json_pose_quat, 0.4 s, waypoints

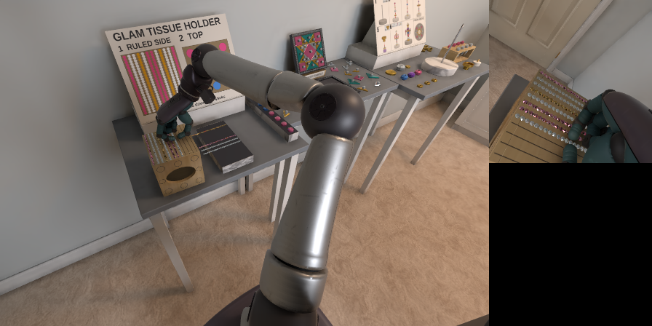R 570 -17 132, 1 2 -100, 21 98 2, 0, tips 17 37 106, 18 58 108, 6 44 70, -10 41 63, -21 39 57. Base. Camera 11 109 579, 59 -38 -71, -54 -84 0
{"arm": {"position": [0.570, -0.017, 0.132], "rotation": [0.002, 0.103, 0.995, 0.008], "gripper": 0.000, "thumb": [0.017, 0.037, 0.106], "index": [0.018, 0.058, 0.108], "middle": [0.006, 0.044, 0.070], "ring": [-0.010, 0.041, 0.063], "little": [-0.021, 0.039, 0.057]}, "base": [0.000, 0.000, 0.000]}

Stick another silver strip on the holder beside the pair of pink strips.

{"arm": {"position": [0.569, -0.023, 0.129], "rotation": [-0.004, 0.100, 0.994, -0.034], "gripper": 0.001, "thumb": [0.017, 0.036, 0.106], "middle": [0.006, 0.044, 0.073], "ring": [-0.010, 0.041, 0.065], "little": [-0.021, 0.039, 0.059]}}
